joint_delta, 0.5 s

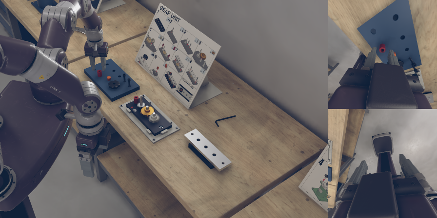R joints -36 -3 25 120 0 38 36, 284 -26 337, 0 0 -100, 0 -100 0, 94. L joints 97 67 21 55 0 37 2, -4 684 70, 0 0 -100, 98 18 0, 36. Torso joints 885. Base. Camera 659 -737 1256, -18 71 -68, 97 25 0

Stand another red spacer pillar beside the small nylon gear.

R501500500500500500499500 L498540496473499487498500 B500500500
